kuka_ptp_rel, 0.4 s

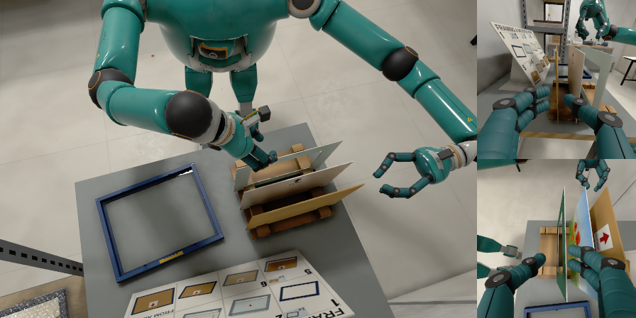R joints 118 30 -37 62 100 -100 47, 549 81 252, -16 56 -81, 96 29 1, 31, tips 0 -24 146, 12 24 147, -12 24 147. L joints 66 69 -11 51 -40 92 -169, 604 370 155, 24 -95 -19, -97 -24 1, 19, tips 0 19 146, 12 -18 146, -12 -18 146. Torso joints 368. Camera 852 1 858, -42 4 -91, 6 100 2

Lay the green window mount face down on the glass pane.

R: PTP_REL {A1 3.08, A2 -6.79, A3 -0.72, A4 -11.68, A5 -0.29, A6 1.26, A7 0.13}
R: GRIP(30.7)
L: GRIP(18.9)
